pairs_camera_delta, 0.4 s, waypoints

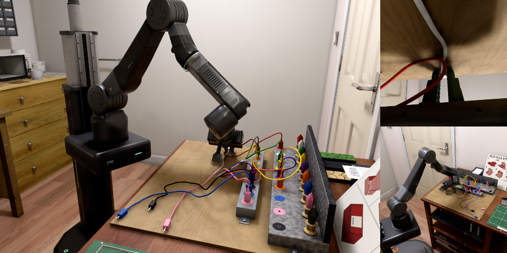R 140 75 1040, 24 40 89, -95 -9 30, 11. Camera 407, 0 -95 -30

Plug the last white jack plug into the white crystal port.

position x=+4 y=-9 z=-7 rotation rx=-0.9 ry=-0.5 rz=-0.2 grip=-11
